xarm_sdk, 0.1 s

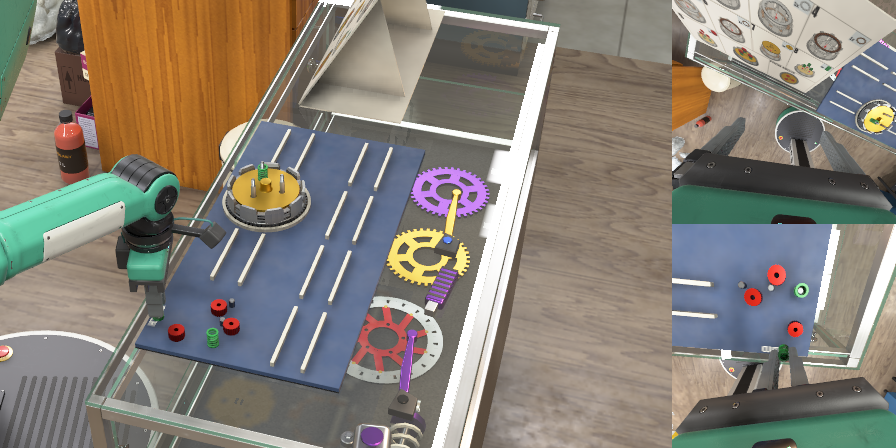R 391 -366 53, 0 0 -100, 0 -100 0, 15. L 560 288 305, 0 0 -100, 0 -100 0, 110. Base. Camera 625 -1501 1170, 1 76 -65, 100 0 2
right.set_servo_cartesian([390.5, -366.4, 53.5, -180.0, 0.1, 0.3])
right.set_gripper_position(116)
left.set_servo_cartesian([559.7, 288.4, 304.6, 180.0, 0.1, 0.1])
left.set_gripper_position(850)
base.move(0.0, 0.0, 0.0)

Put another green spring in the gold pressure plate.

right.set_servo_cartesian([396.5, -358.2, 85.7, -180.0, 0.0, 0.3])
right.set_gripper_position(0)
left.set_servo_cartesian([559.5, 288.3, 304.7, 179.9, 0.2, 0.1])
base.move(0.1, 0.2, 0.0)
